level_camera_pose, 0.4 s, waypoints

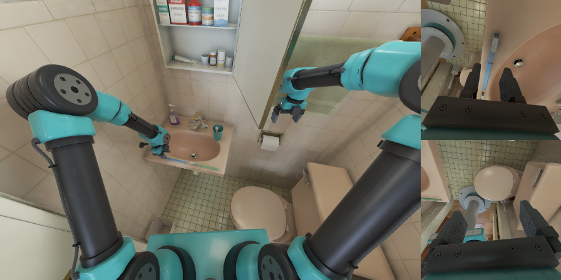R 354 431 521, 0 100 0, 100 0 4, 94. L -268 677 493, 15 99 4, 24 -8 97, 36. Camera 711, 0 75 67, 100 0 0
R588608380500600500600500504094 L433669373515599504524492597036

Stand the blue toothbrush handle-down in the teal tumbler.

L433671373516599505525491596036
